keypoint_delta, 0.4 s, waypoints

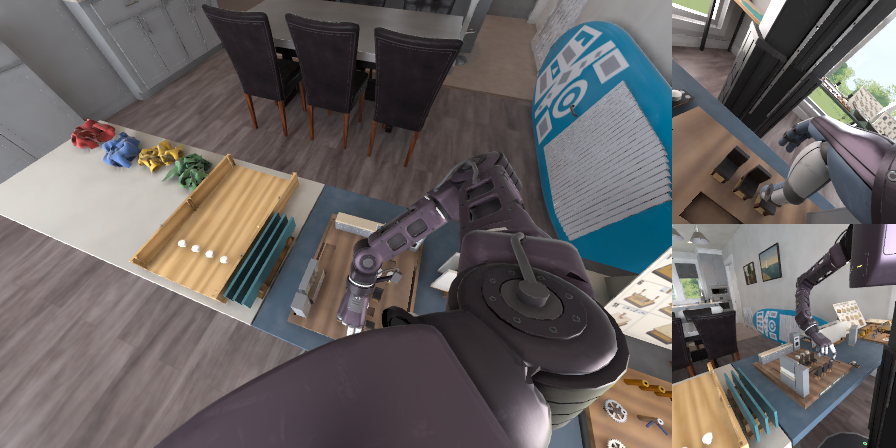R 52 629 97, 0 100 -6, -30 -6 -95, 53, tips 13 6 105, 20 72 106, 5 72 105, -9 34 54, -18 34 49. Base. Head -25 58. Camera 749, 0 85 53, 100 0 0

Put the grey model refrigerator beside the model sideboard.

R500497500502501504500500495t500500500i500500500m500501501r500500501l500500500 B500500500 E501500
